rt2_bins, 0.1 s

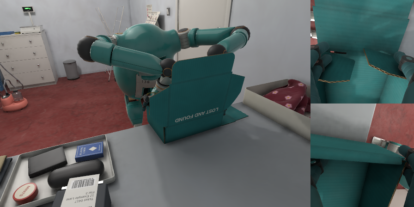R 488 -116 818, -24 -18 -95, -91 -29 28, 115, tips 0 -66 146, 12 66 147, -12 66 147. L 534 148 833, 3 2 -100, 99 12 3, 106, tips 0 62 146, 12 -61 147, -12 -60 147. Base. Camera 1148 -337 1238, -84 29 -46, 34 94 -4

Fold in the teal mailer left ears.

0 128 128 128 128 128 128 0 128 128 128 128 128 128 128 128 128 128 118 128 127 130 124 6 128 128 128 128 128 128 128 126 128 128 128 128
